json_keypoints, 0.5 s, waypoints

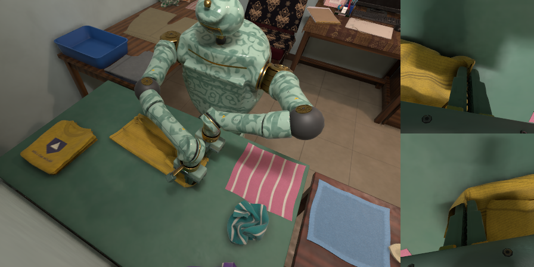R 553 104 791, 0 -3 -100, -7 -100 3, 3. L 408 105 792, 0 -4 -100, 8 100 -4, 4. Base. Camera 886 309 1541, -57 -29 -77, -49 87 3
{"right": {"points": [552.4, 107.6, 911.0, 553.7, 115.5, 790.7, 552.0, 92.6, 791.3]}, "left": {"points": [408.0, 109.6, 911.5, 409.3, 117.1, 791.2, 407.5, 93.5, 792.0]}, "base": [0.0, 0.0, 0.000]}

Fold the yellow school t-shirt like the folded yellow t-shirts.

{"right": {"points": [549.7, 65.5, 960.1, 550.6, 77.9, 840.1, 548.7, 52.7, 840.1]}, "left": {"points": [405.0, 67.2, 961.4, 406.6, 77.4, 841.5, 405.0, 57.4, 841.4]}, "base": [-0.1, 0.1, 0.000]}
